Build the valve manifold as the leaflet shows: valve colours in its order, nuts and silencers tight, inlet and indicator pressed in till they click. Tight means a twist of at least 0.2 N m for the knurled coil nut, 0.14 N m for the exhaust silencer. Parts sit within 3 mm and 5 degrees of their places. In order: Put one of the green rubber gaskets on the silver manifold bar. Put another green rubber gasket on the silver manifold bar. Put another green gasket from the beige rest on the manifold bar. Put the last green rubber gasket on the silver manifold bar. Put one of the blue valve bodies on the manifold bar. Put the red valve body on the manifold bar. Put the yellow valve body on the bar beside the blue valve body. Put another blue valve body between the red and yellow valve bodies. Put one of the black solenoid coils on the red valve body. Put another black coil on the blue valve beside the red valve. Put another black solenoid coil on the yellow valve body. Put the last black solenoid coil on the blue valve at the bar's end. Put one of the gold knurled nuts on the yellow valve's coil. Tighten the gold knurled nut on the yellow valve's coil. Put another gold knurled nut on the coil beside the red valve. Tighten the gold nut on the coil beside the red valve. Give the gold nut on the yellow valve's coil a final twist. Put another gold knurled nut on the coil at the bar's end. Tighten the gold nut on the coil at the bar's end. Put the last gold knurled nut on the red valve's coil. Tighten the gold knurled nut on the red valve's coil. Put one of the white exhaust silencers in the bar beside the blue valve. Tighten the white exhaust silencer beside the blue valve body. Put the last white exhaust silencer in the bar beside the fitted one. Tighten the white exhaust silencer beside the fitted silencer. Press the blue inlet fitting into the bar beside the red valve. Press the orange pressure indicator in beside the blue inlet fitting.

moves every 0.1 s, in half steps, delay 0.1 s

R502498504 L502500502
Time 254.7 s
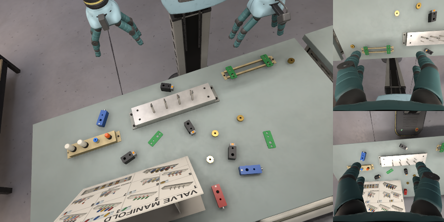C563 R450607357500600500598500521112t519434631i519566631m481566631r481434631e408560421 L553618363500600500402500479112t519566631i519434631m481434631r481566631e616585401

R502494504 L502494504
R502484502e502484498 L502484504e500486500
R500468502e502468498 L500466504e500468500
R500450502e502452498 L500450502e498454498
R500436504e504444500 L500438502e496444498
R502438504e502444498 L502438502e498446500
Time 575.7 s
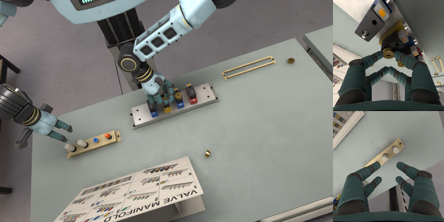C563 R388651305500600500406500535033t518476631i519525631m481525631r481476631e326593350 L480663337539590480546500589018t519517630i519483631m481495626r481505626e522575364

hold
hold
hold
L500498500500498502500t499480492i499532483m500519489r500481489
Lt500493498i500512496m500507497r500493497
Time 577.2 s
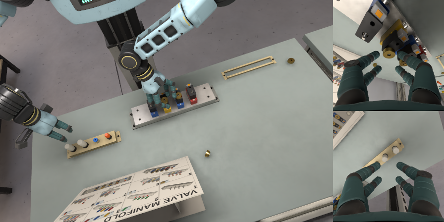C563 R388651305500600500406500535033t518476631i519525631m481525631r481476631e326593350 L479663337537590477552500585036t519526631i519474631m481476630r481525630e523574365

L506450496500482500500
L509440488500460500500
L519446475500428500500
L524458463500402500500
L530468455500386500500
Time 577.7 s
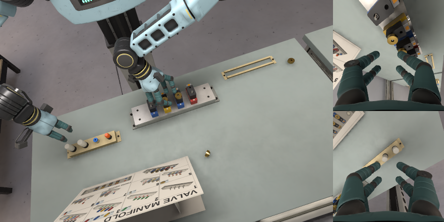C563 R388651305500600500406500535033t518476631i519525631m481525631r481476631e326593350 L481653334542590488527500596036t519526631i519474631m481474631r481526631e524571365

L532472453500380500500
L534474454500378500500
L534476454498376500500
L536482456498376500500
L536490456498376500500
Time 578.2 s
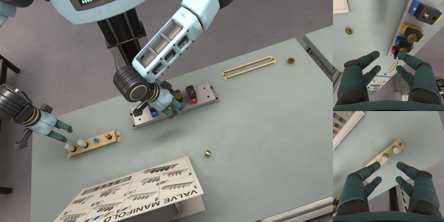C563 R388651305500600500406500535033t518476631i519525631m481525631r481476631e326593350 L488647324535590526442500581036t519526631i519474631m481474631r481526631e520574363

L538504456498378500500
L538514454498378500500
L538520456498378500500
L540524458498378500500
L538524460498378500500
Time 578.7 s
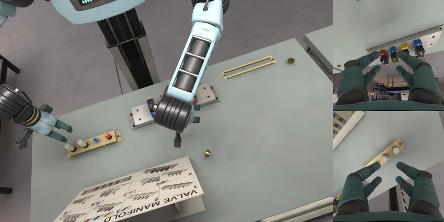C563 R388651305500600500406500535033t518476631i519525631m481525631r481476631e326593350 L494649314501590544400500503036t519526631i519474631m481474631r481526631e517581362

L540524460498378498500
L538522460498376498500
L538524460498376500500
L538524460498376500500
L536524462498376500500e566506539
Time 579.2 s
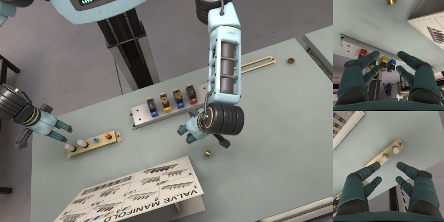C563 R388651305500600500406500535033t518476631i519525631m481525631r481476631e326593350 L501654305466590528437500422036t519526631i519474631m481474631r481526631e520587364

L536522462498376500500
L534520462498376500500
L532520463496376500500
L530520463496376500500
L528522463496378500500
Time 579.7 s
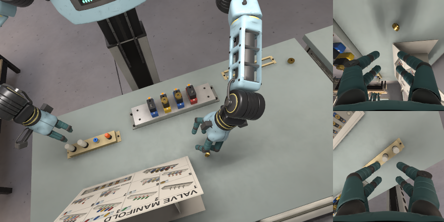C563 R388651305500600500406500535033t518476631i519525631m481525631r481476631e326593350 L509659295458590490524501403036t519526631i519474631m481474631r481526631e534587373

L526524463496382500500
L521534469496400500500
L515546477496424500500
L507564488498454500500
L504572496
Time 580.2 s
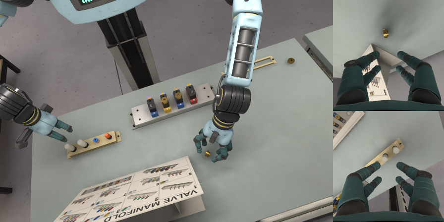C563 R388651305500600500406500535033t518476631i519525631m481525631r481476631e326593350 L514667287476590464584500446036t519526631i519474631m481474631r481526631e539586377

L498568502
L498552502
L498530504
hold
hold
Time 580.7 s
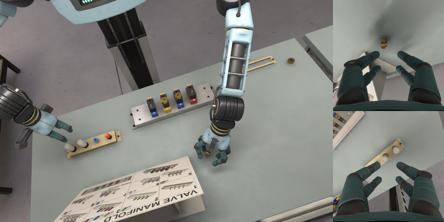C563 R388651305500600500406500535033t518476631i519525631m481525631r481476631e326593350 L514678286479590462587500450036t519526631i519474631m481474631r481526631e534593375

hold
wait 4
L498496502
hold
hold
hold
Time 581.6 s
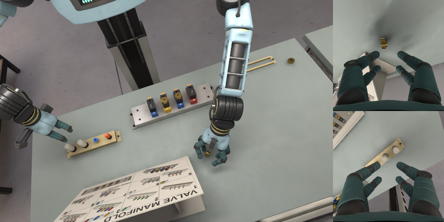C563 R388651305500600500406500535033t518476631i519525631m481525631r481476631e326593350 L514678286479590462587500450036t519526631i519474631m481474631r481526631e534593375

L500510504t500503500i500497500m500497500r500503500
L502522506498498502500
L502530506i500498500m500497500
L502530506
L502526504500500500500
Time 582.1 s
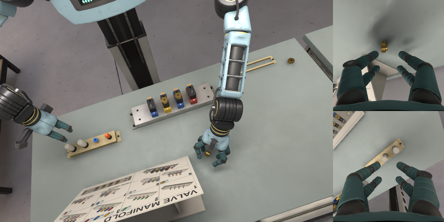C563 R388651305500600500406500535033t518476631i519525631m481525631r481476631e326593350 L514682287478590462587500451041t519529631i519471631m481472631r481528631e533595375

L502518502
L506510500
L510502498
L512500495
L514498495
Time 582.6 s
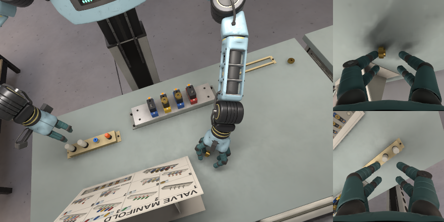C563 R388651305500600500406500535033t518476631i519525631m481525631r481476631e326593350 L515685286478590462587500450041t519529631i519471631m481471631r481529631e531598374

L514496495
L514496495
L510496498
hold
hold
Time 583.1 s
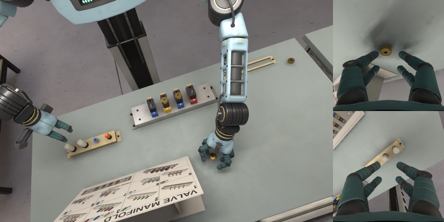C563 R388651305500600500406500535033t518476631i519525631m481525631r481476631e326593350 L518685285478590462587500451041t519529631i519471631m481471631r481529631e529599374

hold
L494502504
L488504507
L488506507
L494504504
L498504504
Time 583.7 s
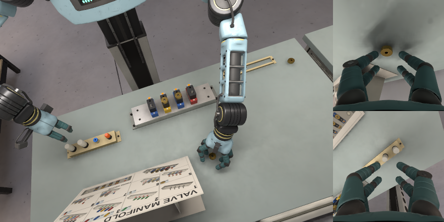C563 R388651305500600500406500535033t518476631i519525631m481525631r481476631e326593350 L517686285478590462587500451041t519529631i519471631m481471631r481529631e529599374

L500506504
hold
hold
hold
hold
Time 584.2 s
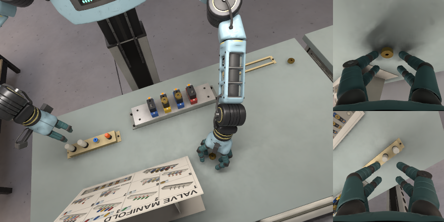C563 R388651305500600500406500535033t518476631i519525631m481525631r481476631e326593350 L517687285478590462587500451041t519529631i519471631m481471631r481529631e528600373

L496500506
L494500506500502498500
hold
L498498506
hold
L500498504
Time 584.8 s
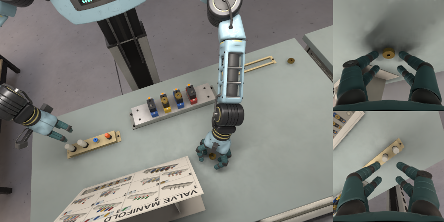C563 R388651305500600500406500535033t518476631i519525631m481525631r481476631e326593350 L516687285479590462587499450041t519529631i519471631m481471631r481529631e528600373

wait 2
Lt500494500i500506500m500506500r500494500
Lt500488500i500512500m500512500r500488500
Lt500488500i500512500m500512500r500488500
Lt500494500i500506500m500506500r500494500
Lt500498499i500505498m500505498r500495498
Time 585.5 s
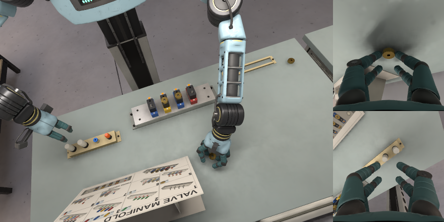C563 R388651305500600500406500535033t518476631i519525631m481525631r481476631e326593350 L516687285479590462586499450023t519519631i519480631m481480631r481520631e529600373

Lt500495498i500510496m500508497r500492497
Lt500493497i500513495m500510496r500490496
L498490504
L494478508498498500500t500491497i500513496m500506498r500494498
L477456523498492500500
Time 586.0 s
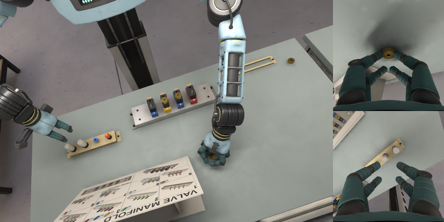C563 R388651305500600500406500535033t518476631i519525631m481525631r481476631e326593350 L516687285479590462586499450020t519518631i519482631m481490628r481510628e529600374

L456438540500488500500e551422514
L429424563500482502500e551398512
L410420582502476502500e541390514
L398418593502472502500e533418519
L394418595502472502500e529446525
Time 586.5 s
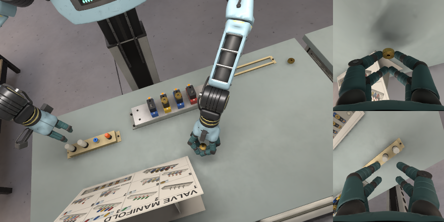C563 R388651305500600500406500535033t518476631i519525631m481525631r481476631e326593350 L506675294483590459591499459020t519518630i519482631m481493627r481507627e538583376

L394416593500472502500
L394420591500472502500
L392434593502472502500
Re504502498 L390454593502472500500e483516481
L390482593502472500500e475556475
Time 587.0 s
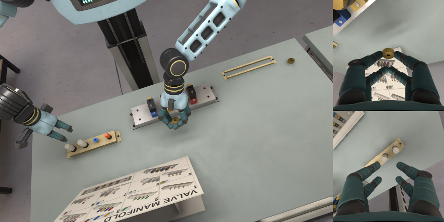C563 R388651305500600500406500535033t518476631i519525631m481525631r481476631e326593350 L484658313491590457598499479020t519518630i519481631m481493627r481507627e542574380

L394506589500474500500e461592472
L415520572500480502500e463604484
L442522551500486502500e470598497
L471514529e484566507
L489506515
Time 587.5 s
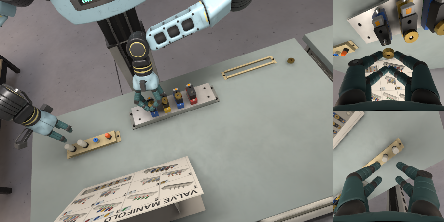C563 R388651305500600500406500535033t518476631i519525631m481525631r481476631e326594350 L464658330498590457600500495020t519518630i519481631m481493627r481507627e536590376

hold
hold
hold
L502500502498500500500
L504502502494498500500e502514508
L506506502494498500500e503520512
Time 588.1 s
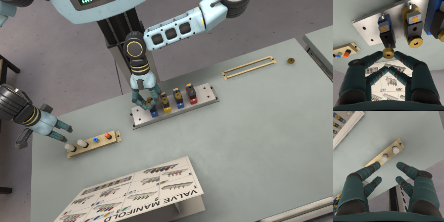C563 R388651305500600500406500535033t518476631i519525631m481525631r481476631e326593350 L462659331499590456600500497020t519518630i519481631m481493627r481507627e535595377

L504510504i500514495
L502512504
L500514504498500500500
L500514502
L502514502
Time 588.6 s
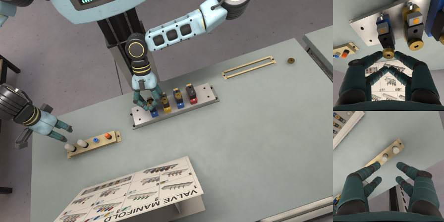C563 R388651305500600500406500535033t518476631i519525631m481525631r481476631e326593350 L463661331499589454600500498020t519518630i519481631m481493627r481507627e535598378

hold
hold
L500504502
L500500502
hold
hold
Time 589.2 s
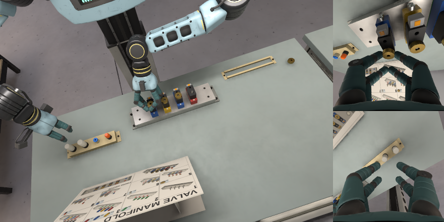C563 R388651305500600500406500535033t518476631i519525631m481525631r481476631e326593350 L463663331499589454600500498020t519518630i519482631m481493627r481507627e535599379

L500500502
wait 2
L496500502500548500500e525498525
L492500504500594500500
L490500506500632500500
L490500510500642500500
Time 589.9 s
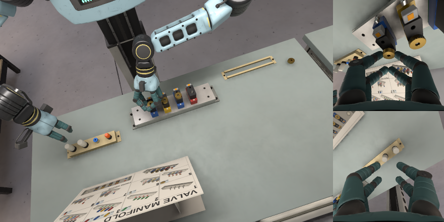C563 R388651305500600500406500535033t518476631i519525631m481525631r481476631e326593350 L462663332485589457594500467020t519518630i519482631m481493627r481507627e538598381

L490500510500644500500
L493498512500644500500
L495498512498642502500
L497498514500642502500
L499498514500644502500
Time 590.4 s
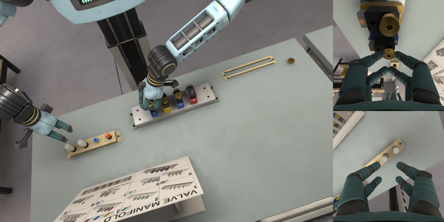C563 R388651305500600500406500535033t518476631i519525631m481525631r481476631e326593350 L459663334456589492518500402020t519519631i519482631m481493627r481507627e543588382

L501498516500646502500
L503498516500646502500
L505498516500644500500
L509498514500644500500
L511498512500644498500e405494442
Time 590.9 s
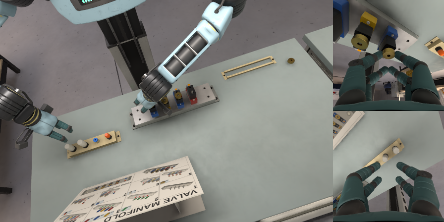C563 R388651305500600500406500535033t518476631i519525631m481525631r481476631e326593350 L461663338471589535423500436020t519518630i519482631m481493627r481507627e531590371

L510498510500646498500e404480446
L512498505500646498500e408474454
L512498503500646498500e420474465
L514498499498646498500e433476473
L512498497498646498500
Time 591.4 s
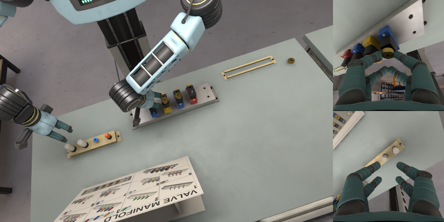C563 R388651305500600500406500535033t518476631i519525631m481525631r481476631e326593350 L464663339516589543407499536020t519517630i519481631m481493627r481507627e512587361

L512498495498646498500
L510498492498644498500
L506498490498646498500e494474496
L504498490498646498500
L501498488498646498500
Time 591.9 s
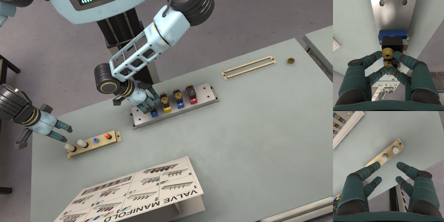C563 R388651305500600500406500535033t518476631i519525631m481525631r481476631e326593350 L467663336545589506486500599020t519517630i519480631m481493627r481507627e506581359

L497498488498644498500
L494498490500636498500
L494498496500596498500t500493498i500516494
L496498500502550500500
hold
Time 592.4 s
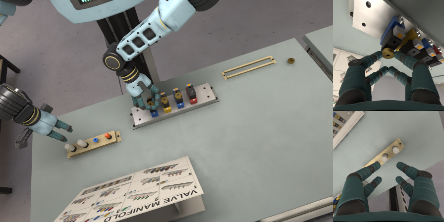C563 R388651305500600500406500535033t518476631i519525631m481525631r481476631e326593350 L466663332533588466571500570020t519518630i519481631m481493627r481507627e510572360

L500498502
L500498504500500500500
Lt500494498i500511496
L502498504500498502500t500498499i500504499m500501500r500499500
L502498502502490506500t500501500i500499500m500499500r500501500
L504498506502454506500t500503500i500497500m500497500r500503500
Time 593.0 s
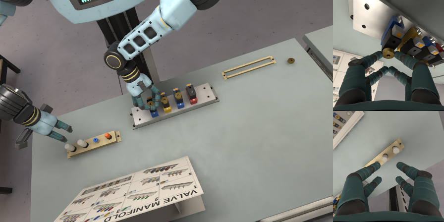C563 R388651305500600500406500535033t518476631i519525631m481525631r481476631e326593350 L466663332531589467573500568021t519519631i519481631m481493627r481507627e511571360

L506496510502412504500t500505500i500495500m500495500r500505500
L505496514502380502500t500508500i500493499m500487502r500513502
L505498514500366502500t500505500i500495500m500486503r500514503
L503498516500362500500i500498500m500488503r500512503
L501498516500360500500r500508502
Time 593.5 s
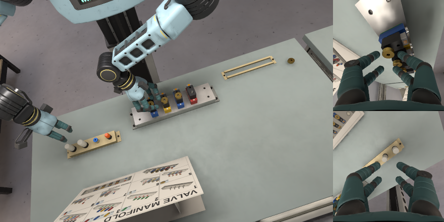C563 R387651305500600500406500535033t518476631i519525631m481525631r481476631e326593350 L467662335543590495511500599036t519526631i519474631m481480630r481520630e508577359

L499498516500362500500m500496501
L495500516500362500500
L493500514500362500500
L491500512500360500500m500499500
L490500508498360500500
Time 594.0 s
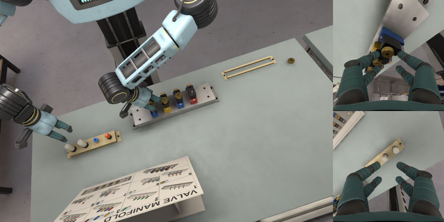C563 R388651305500600500406500535033t518476631i519525631m481525631r481476631e326593350 L465662338526590535420500560036t519526631i519474631m481475631r481525631e509585360

L490500504498360500500
L490500502500362502500
L490498500500362502500
L490498498500362502500
L490498494500360502500e580498550
